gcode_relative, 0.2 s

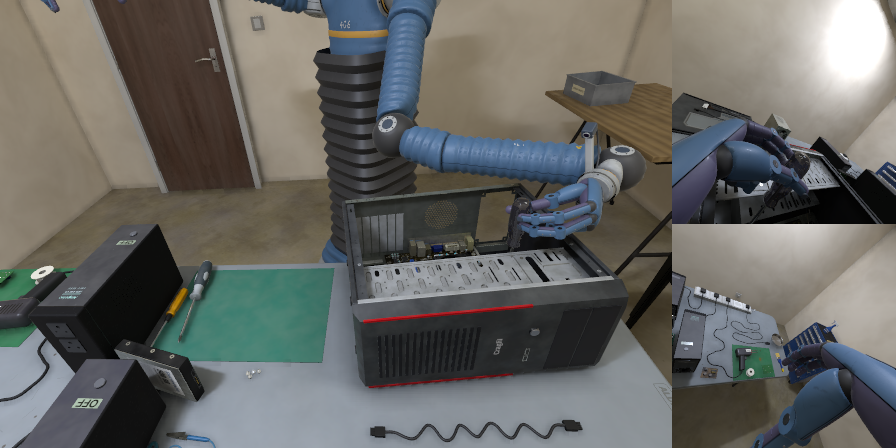R 870 12 627, 0 0 -100, 100 0 0, 116, tips 15 -27 139, 23 111 142, 6 111 142, -11 112 137. L 491 879 238, 73 -65 -20, -67 -74 -3, 29, tips 15 -19 145, 24 -63 142, 6 -63 141, -10 -36 58. Camera 1057 1096 598, -50 -67 -55, -76 64 -9

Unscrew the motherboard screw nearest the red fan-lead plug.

T2 G91 G1 X1.1 Y1.1 Z1.3 A0.0 B0.0 C0.0 S14.0
